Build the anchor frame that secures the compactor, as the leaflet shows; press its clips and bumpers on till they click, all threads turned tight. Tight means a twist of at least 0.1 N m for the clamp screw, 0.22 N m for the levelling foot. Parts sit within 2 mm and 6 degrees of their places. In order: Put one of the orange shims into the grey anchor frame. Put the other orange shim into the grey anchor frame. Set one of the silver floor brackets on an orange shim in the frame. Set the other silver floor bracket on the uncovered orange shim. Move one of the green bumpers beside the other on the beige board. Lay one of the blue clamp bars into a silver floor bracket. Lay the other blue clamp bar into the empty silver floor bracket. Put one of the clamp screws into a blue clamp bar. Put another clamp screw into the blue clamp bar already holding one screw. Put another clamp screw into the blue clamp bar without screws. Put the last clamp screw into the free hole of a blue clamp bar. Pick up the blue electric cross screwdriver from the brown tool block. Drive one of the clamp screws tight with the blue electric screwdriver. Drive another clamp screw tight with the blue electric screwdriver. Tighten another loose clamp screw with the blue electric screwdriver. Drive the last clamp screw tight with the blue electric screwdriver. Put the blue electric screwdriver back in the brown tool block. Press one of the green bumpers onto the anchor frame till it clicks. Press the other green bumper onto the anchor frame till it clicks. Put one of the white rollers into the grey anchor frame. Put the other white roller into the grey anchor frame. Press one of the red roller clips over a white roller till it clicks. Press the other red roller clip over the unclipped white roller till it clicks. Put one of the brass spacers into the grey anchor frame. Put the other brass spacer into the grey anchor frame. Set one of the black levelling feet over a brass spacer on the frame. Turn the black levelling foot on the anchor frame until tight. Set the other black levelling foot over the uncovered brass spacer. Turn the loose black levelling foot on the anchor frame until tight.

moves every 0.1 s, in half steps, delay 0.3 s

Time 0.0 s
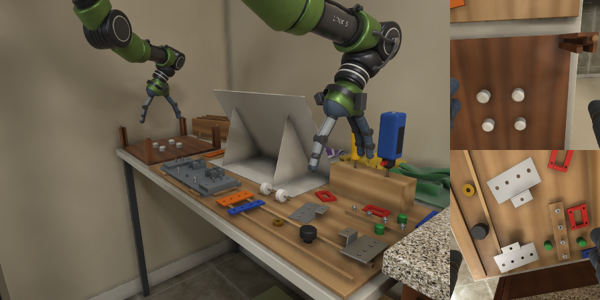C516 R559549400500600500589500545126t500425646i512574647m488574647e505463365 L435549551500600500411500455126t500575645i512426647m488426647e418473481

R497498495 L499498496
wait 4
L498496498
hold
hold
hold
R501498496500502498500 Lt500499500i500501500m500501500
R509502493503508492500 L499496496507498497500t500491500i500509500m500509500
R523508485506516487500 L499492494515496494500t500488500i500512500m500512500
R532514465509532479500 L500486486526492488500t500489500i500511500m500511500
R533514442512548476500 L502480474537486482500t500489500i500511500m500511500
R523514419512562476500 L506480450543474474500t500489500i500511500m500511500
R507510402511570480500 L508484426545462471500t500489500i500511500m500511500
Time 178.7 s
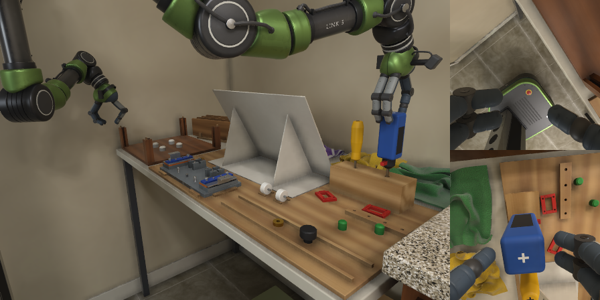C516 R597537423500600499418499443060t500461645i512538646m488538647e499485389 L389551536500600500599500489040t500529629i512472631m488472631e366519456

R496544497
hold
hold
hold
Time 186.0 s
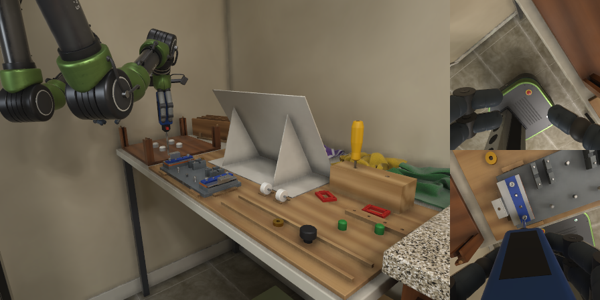C516 R449540501500600500534500406035t500474644i512526646m488526646e437512405 L389551536500600500599500489040t500529629i512472631m488472631e366519456

R501498496
hold
R501498496
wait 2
R500498498500500498500
R500498500496500497500
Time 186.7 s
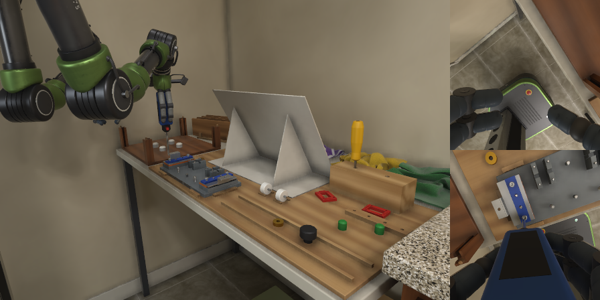C516 R450540501500600500534500406035t500474644i512526646m488526646e438512405 L389551536500600500599500489040t500529629i512472631m488472631e366519456

R498502502
R498504502496500497500
R498508500
R498508498
R499510496
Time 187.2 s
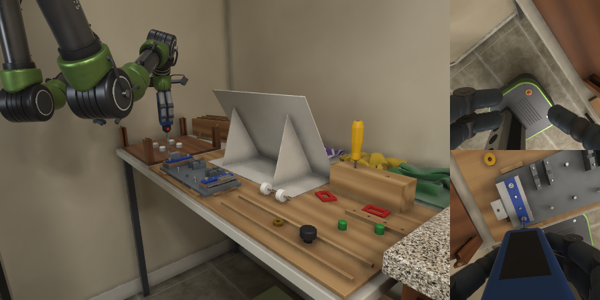C516 R450541502501600498534498406035t500474644i512526646m488526646e437511406 L389551536500600500599500489040t500529629i512472631m488472631e366519456

R499510496
R501508496
hold
hold
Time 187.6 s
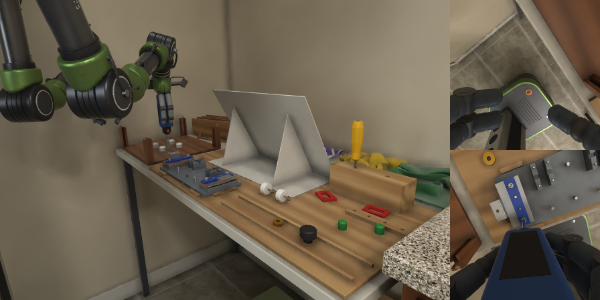C516 R449543502501600497534497406035t500474644i512526646m488526646e437512406 L389551536500600500599500489040t500529629i512472631m488472631e366519456

R498496498
hold
hold
hold
Rt500538481i500465484m500465484
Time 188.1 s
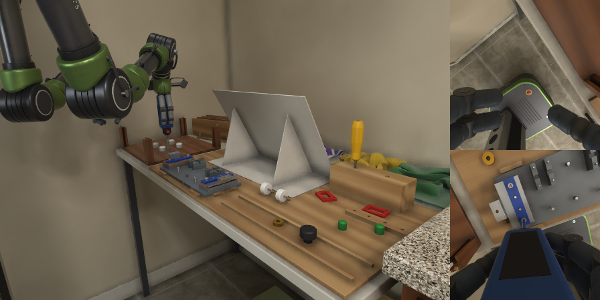C516 R450543502501600498534497406035t500474644i512526646m488526646e437512406 L389551536500600500599500489040t500529629i512472631m488472631e366519456

hold
R501500496
R501504496
R501506496
R501508496
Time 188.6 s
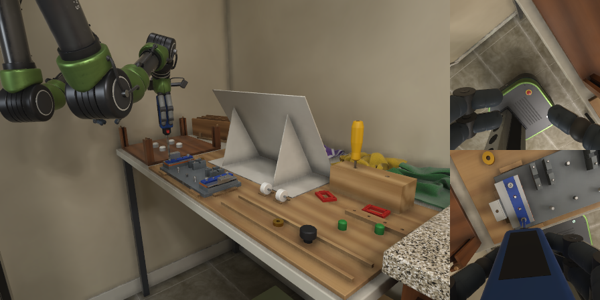C516 R449543502502600498534497406035t500474644i512526646m488526646e437512406 L389551536500600500599500489040t500529629i512472631m488472631e366519456

hold
R501510496
hold
R499508496
R499508496
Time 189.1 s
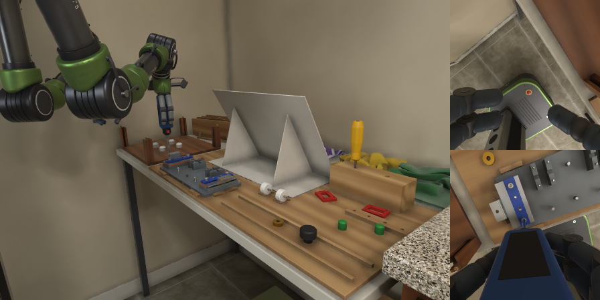C516 R450543502502600498534498406035t500474644i512526646m488526646e437512406 L389551536500600500599500489040t500529629i512472631m488472631e366519456

hold
hold
hold
R499508496
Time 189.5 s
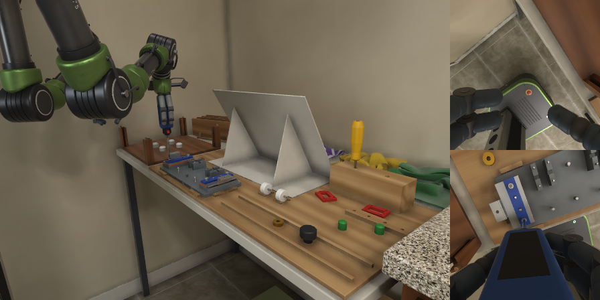C516 R450543502502600498534498406035t500474644i512526646m488526646e437512406 L389551536500600500599500489040t500529629i512472631m488472631e366519456

hold
hold
R499510496
hold
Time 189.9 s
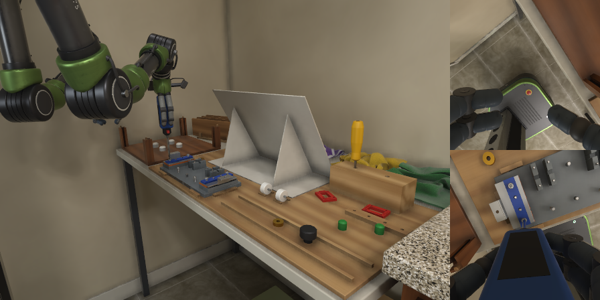C516 R450543502502600498534497406035t500474644i512526646m488526646e437512406 L389551536500600500599500489040t500529629i512472631m488472631e366519456

R501508496
hold
hold
R499508496
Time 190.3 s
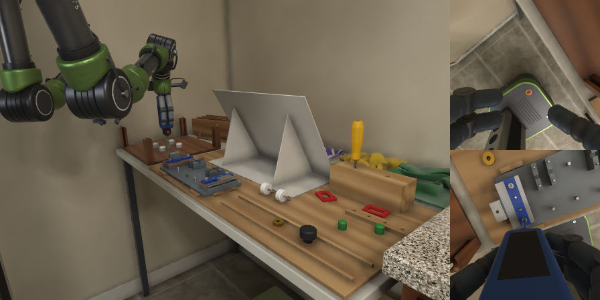C516 R449543502502600498534497406035t500474644i512526646m488526646e437512406 L389551536500600500599500489040t500529629i512472631m488472631e366519456

hold
R499510496
hold
hold
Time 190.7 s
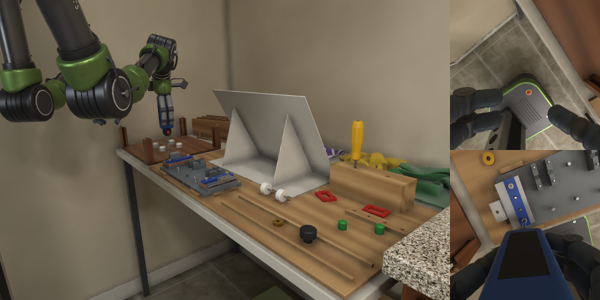C516 R450544502502600498534497406035t500474644i512526646m488526646e437512406 L389551536500600500599500489040t500529629i512472631m488472631e366519456

R499508496
hold
hold
R499508494
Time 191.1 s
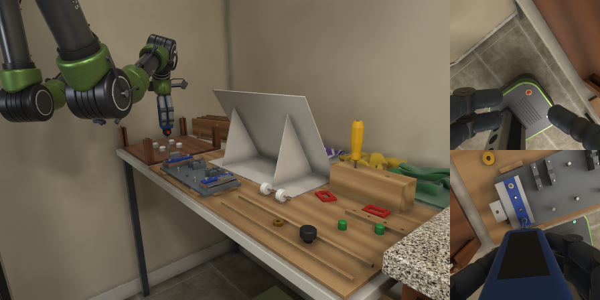C516 R450544502502600498534497406035t500474644i512526646m488526646e437512406 L389551536500600500599500489040t500529629i512472631m488472631e366519456

hold
hold
R501510496
hold
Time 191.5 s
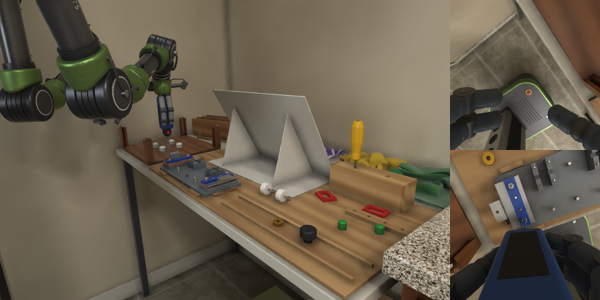C516 R450544502502600498534497406035t500474644i512526646m488526646e437512405 L389551536500600500599500489040t500529629i512472631m488472631e366519456

hold
R499508496
hold
hold
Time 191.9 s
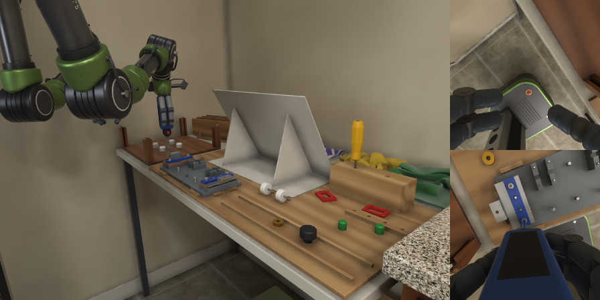C516 R450544502502600498534498406035t500474644i512526646m488526646e437512405 L389551536500600500599500489040t500529629i512472631m488472631e366519456

R499510496
hold
hold
R499508494
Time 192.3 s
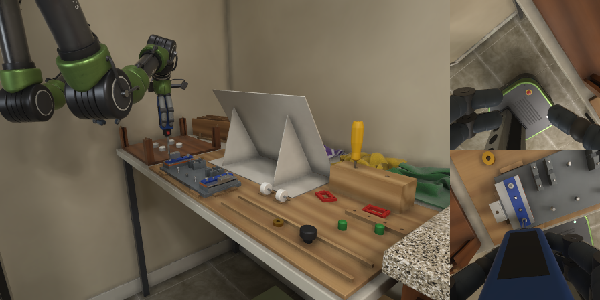C516 R450544502502600498534497406035t500474644i512526646m488526646e437512405 L389551536500600500599500489040t500529629i512472631m488472631e366519456

hold
hold
hold
hold
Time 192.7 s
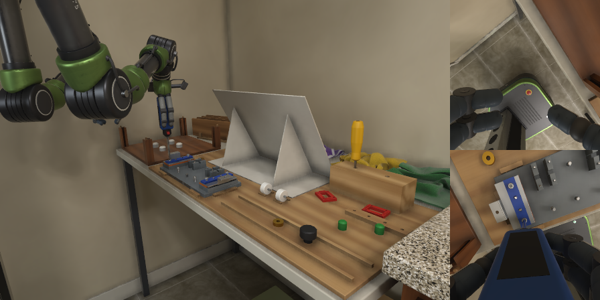C516 R450544502502600498534497406035t500474644i512526646m488526646e437512405 L389551536500600500599500489040t500529629i512472631m488472631e366519456

hold
R501508496
hold
R499510496
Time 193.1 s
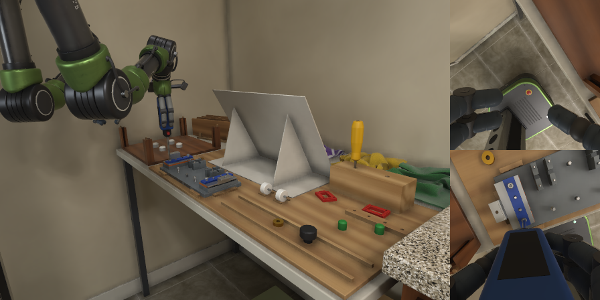C516 R450545502502600498534497406035t500474644i512526646m488526646e437512405 L389551536500600500599500489040t500529629i512472631m488472631e366519456

hold
hold
R499508496
Rt500537482
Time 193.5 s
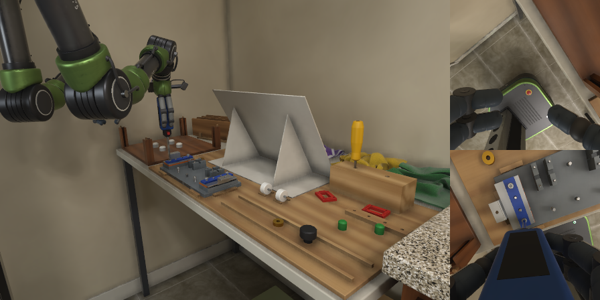C516 R450545502502600498534498406035t500474644i512526646m488526646e437512405 L389551536500600500599500489040t500529629i512472631m488472631e366519456

hold
hold
R499508496500498500500
R499504496500488500500
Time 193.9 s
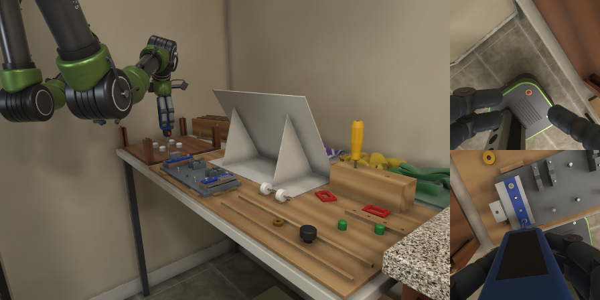C516 R450545502502600498535498407035t500474644i512526646m488526646e437512405 L389551536500600500599500489040t500529629i512472631m488472631e366519456

R501504496500482500500
R501502496500484500500
hold
R499498496
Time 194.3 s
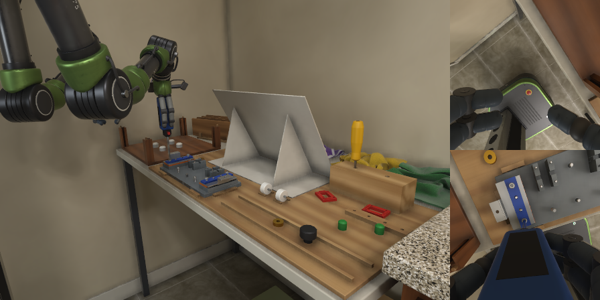C516 R450545502502600498539498408035t500474644i512526646m488526646e438512406 L389551536500600500599500489040t500529629i512472631m488472631e366519456

R499494496
R499488496
R499486496
hold
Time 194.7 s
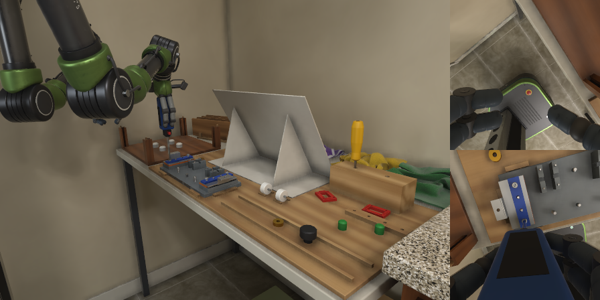C516 R450544502502600498544498410035t500474644i512526646m488526646e438512406 L389551536500600500599500489040t500529629i512472631m488472631e366519456

hold
hold
R500496498
hold
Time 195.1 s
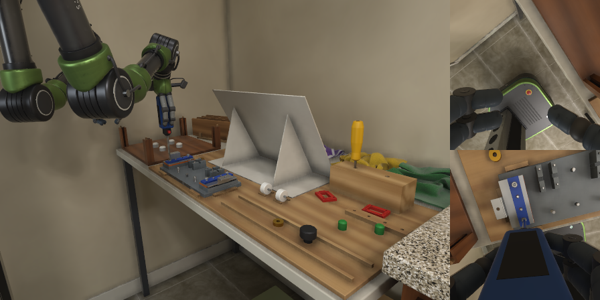C516 R450543502502600498544498410035t500474644i512526646m488526646e438511406 L389551536500600500599500489040t500529629i512472631m488472631e366519456

R500496498
R504484501500502500500
R510470504500504500500
R531458519500508500500
R557456535500512500500
R575468550500514500500
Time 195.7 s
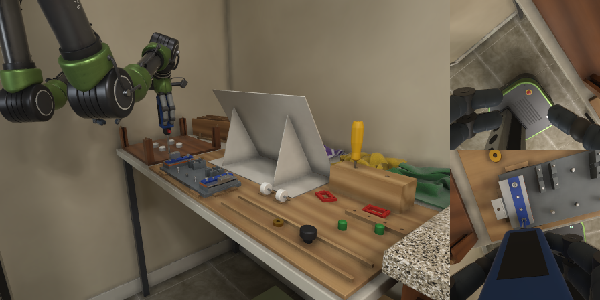C516 R450542502502600498543498410035t500474644i512526646m488526646e438511407 L389551536500600500599500489040t500529629i512472631m488472631e366519456

R581486553500514500500
R561506540500512500500
R535520522
R514520504
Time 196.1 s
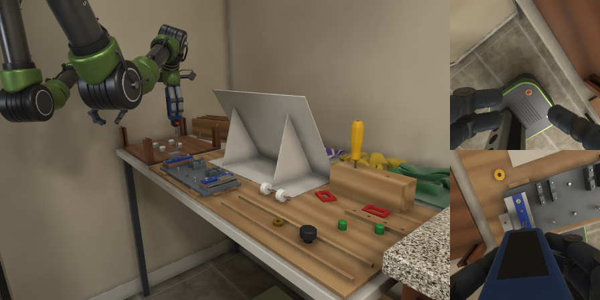C516 R460537509501600498537497407035t500474644i512526646m488526646e443507415 L389551537500600500599500489040t500529629i512472631m488472631e366519456

R502512498
hold
hold
hold
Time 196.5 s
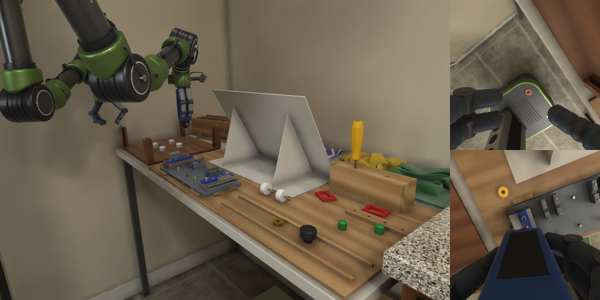C516 R464540512501600497534497406035t500474644i512526646m488526646e444505417 L389551536500600500599500489040t500529629i512472631m488472631e366519456

hold
hold
R499498494502500500500
R499500494
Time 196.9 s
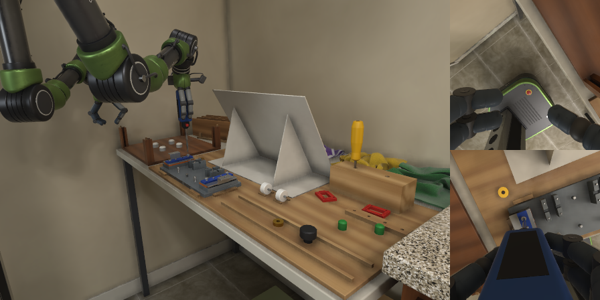C516 R464540512501600498534497406035t500474644i512526646m488526646e444505417 L389551537500600500599500489040t500529629i512472631m488472631e366519456

R499504494
R499506496502500500500
R498510498
R498510498
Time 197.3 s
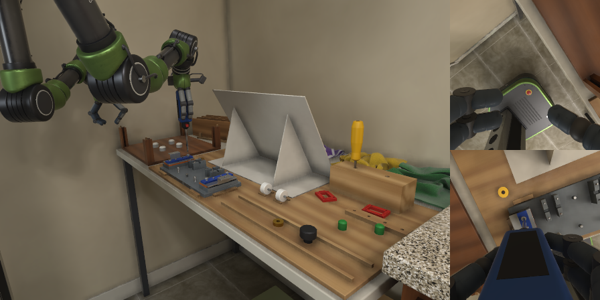C516 R464541512501600498534498406035t500474644i512526646m488526646e444505416 L389551536500600500599500489040t500529629i512472631m488472631e366519456

R498510498
R499508496
hold
hold
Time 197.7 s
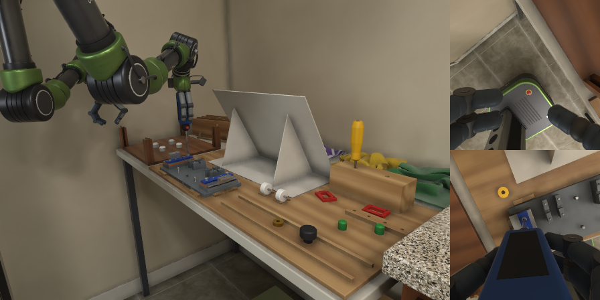C516 R464543512501600499534499406035t500474644i512526646m488526646e444506415 L389551536500600500599500489040t500529629i512472631m488472631e366519456

R500496498
R500496498
hold
hold
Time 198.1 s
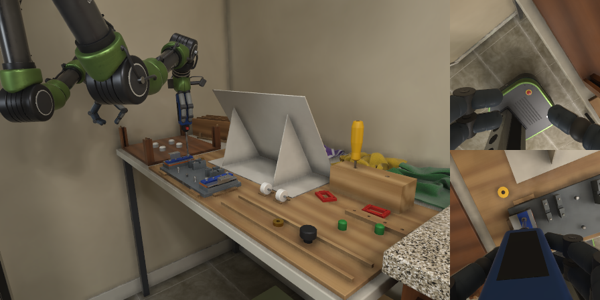C516 R464543512501600499534499406035t500474644i512526646m488526646e444506415 L389551536500600500599500489040t500529629i512472631m488472631e366519456

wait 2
R499498496
R499502496
R498506498
R498508498
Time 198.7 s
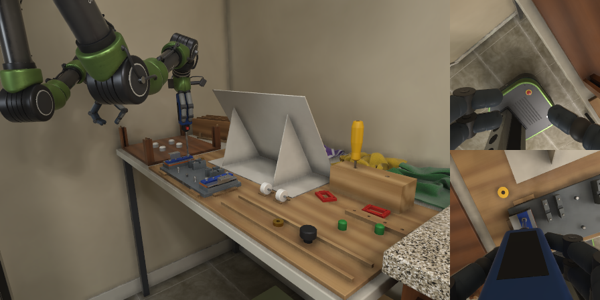C516 R464543512501600499534499406035t500474644i512526646m488526646e444506415 L389551536500600500599500489040t500529629i512472631m488472631e366519456

hold
R501510496
hold
hold
hold
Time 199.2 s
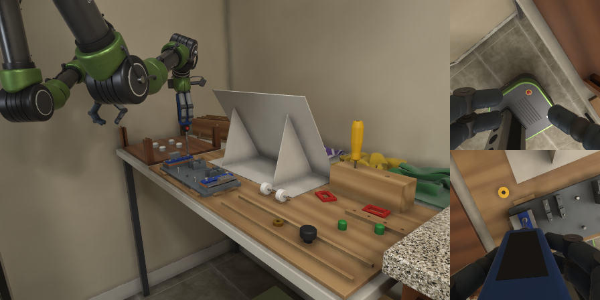C516 R464543512501600499534499406035t500474644i512526646m488526646e444506416 L389551536500600500599500489040t500529629i512472631m488472631e366519456

hold
hold
hold
hold
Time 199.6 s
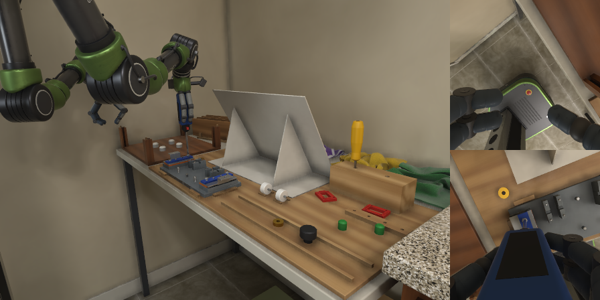C516 R464543512501600499534499406035t500474644i512526646m488526646e444506416 L389551536500600500599500489040t500529629i512472631m488472631e366519456

hold
hold
R499508496
R499510496
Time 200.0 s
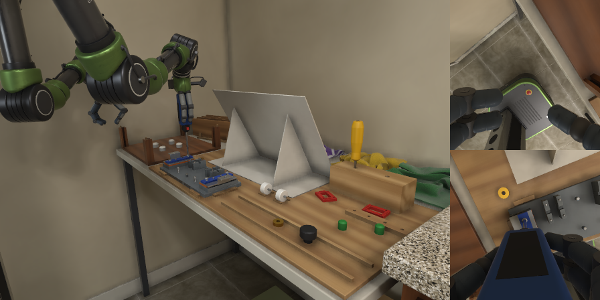C516 R464543512501600499534499406035t500474644i512526646m488526646e444506416 L389551536500600500599500489040t500529629i512472631m488472631e366519456

hold
hold
hold
R499508496
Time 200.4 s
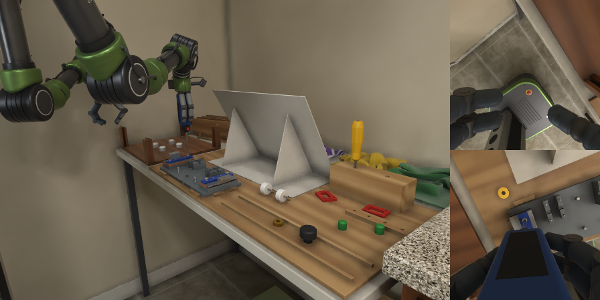C516 R464544512501600499534499406035t500474644i512526646m488526646e444506416 L389551536500600500599500489040t500529629i512472631m488472631e366519456

hold
hold
R499508496
R499510496
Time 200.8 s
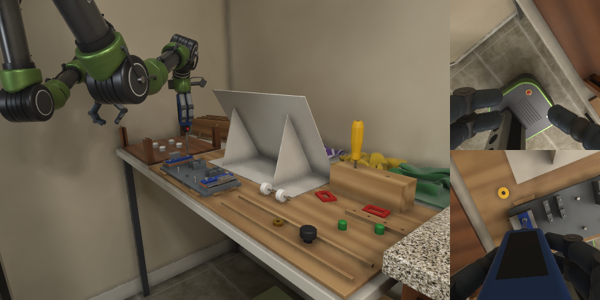C516 R464544512501600499534499406035t500474644i512526646m488526646e444506416 L389551536500600500599500489040t500529629i512472631m488472631e366519456

hold
hold
hold
hold
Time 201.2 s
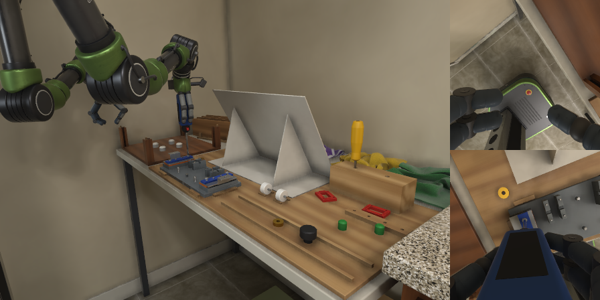C516 R464544512501600499534499406035t500474644i512526646m488526646e444506416 L389551536500600500599500489040t500529629i512472631m488472631e366519456

hold
hold
hold
hold
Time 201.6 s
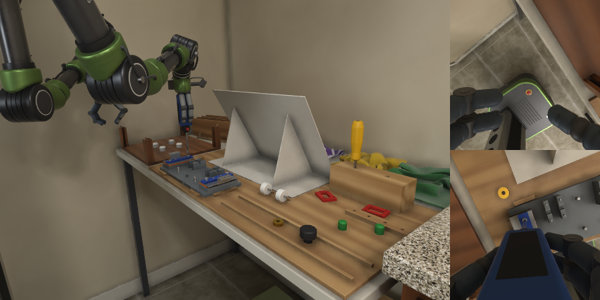C516 R464544512501600499534499406035t500474644i512526646m488526646e444506416 L389551536500600500599500489040t500529629i512472631m488472631e366519456

R499510494
hold
hold
R499508496
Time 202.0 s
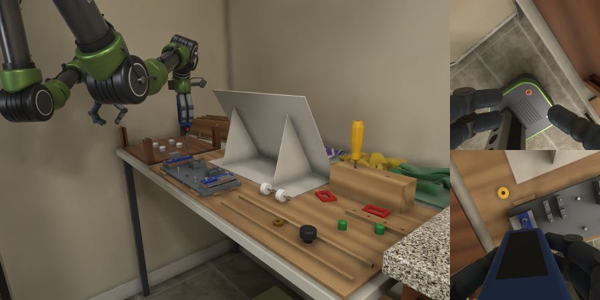C516 R464544512501600499534499406035t500474644i512526646m488526646e444506416 L389551536500600500599500489040t500529629i512472631m488472631e366519456

hold
R499510496
hold
hold
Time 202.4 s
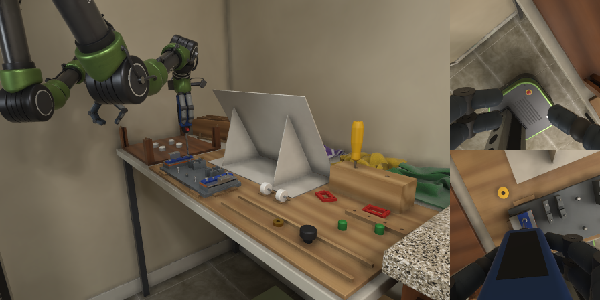C516 R464544512501600499534499406035t500474644i512526646m488526646e444506415 L389551536500600500599500489040t500529629i512472631m488472631e366519456

hold
hold
hold
hold
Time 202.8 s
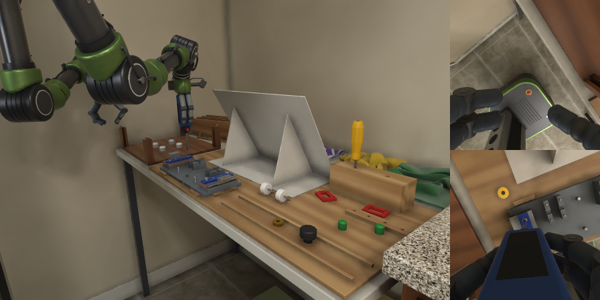C516 R464545512501600499534499406035t500474644i512526646m488526646e444506415 L389551536500600500599500489040t500529629i512472631m488472631e366519456

R499508496
R499510496
hold
hold
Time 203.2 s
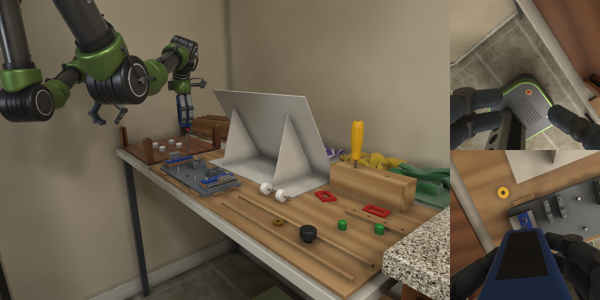C516 R464545512501600499534499406035t500474644i512526646m488526646e444506415 L389551536500600500599500489040t500529629i512472631m488472631e366519456

hold
hold
hold
hold
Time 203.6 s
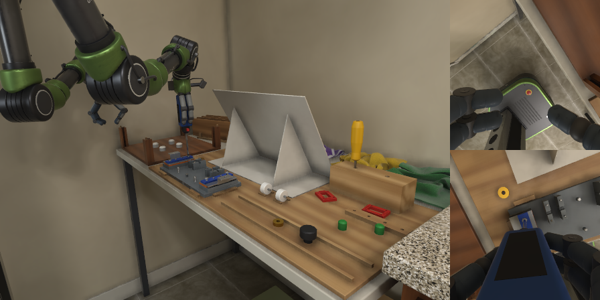C516 R464545512501600499535499406035t500474644i512525645m488526646e444506415 L389551536500600500599500489040t500529629i512472631m488472631e366519456

hold
hold
hold
hold
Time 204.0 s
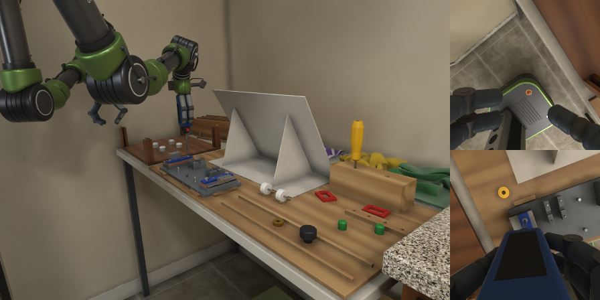C516 R464545512501600499535499406035t500474644i512526645m488526646e444506415 L389551536500600500599500489040t500529629i512472631m488472631e366519456

hold
hold
hold
hold
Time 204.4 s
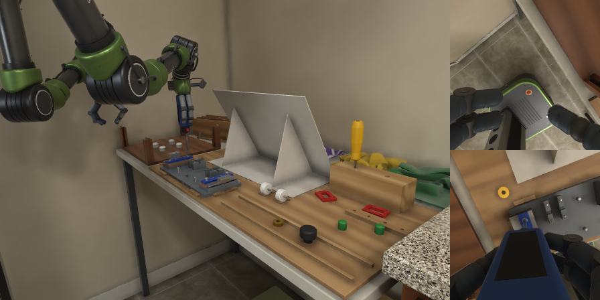C516 R464545512501600499535499406035t500474644i512526645m488526646e444506415 L389551536500600500599500489040t500529629i512472631m488472631e366519456

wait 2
R499508496500498500500
R499506496500494500500
R499504496500492500500
hold
R501502496
R501498496
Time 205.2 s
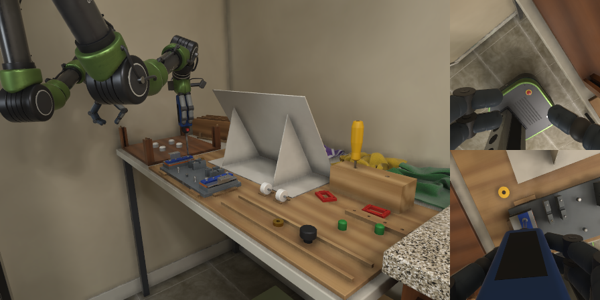C516 R464545512501600499537499407035t500474644i512526645m488526646e444506415 L389551536500600500599500489040t500529629i512472631m488472631e366519456

R501494496
R499488496
R498488498
R498488498
hold
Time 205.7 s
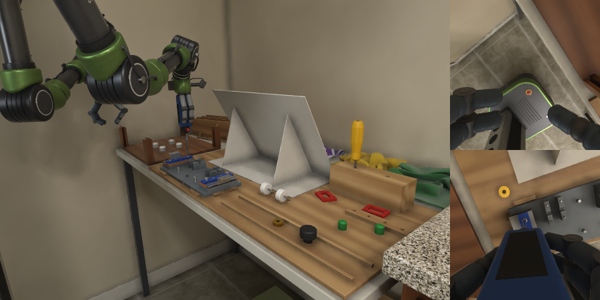C516 R464544512501600499538499408035t500474644i512526646m488526646e444506415 L389551537500600500599500489040t500529629i512472631m488472631e366519456

hold
hold
hold
R506480489500502500500
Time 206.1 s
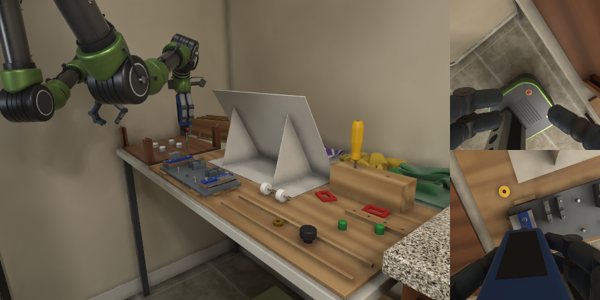C516 R464543512501600499538499408035t500474644i512526646m488526646e444506416 L389551536500600500599500489040t500529629i512472631m488472631e366519456

R516466476500504500500
R537460445500510500500
R556468414500514500500
R572476388500518500500
R580482377500520500500
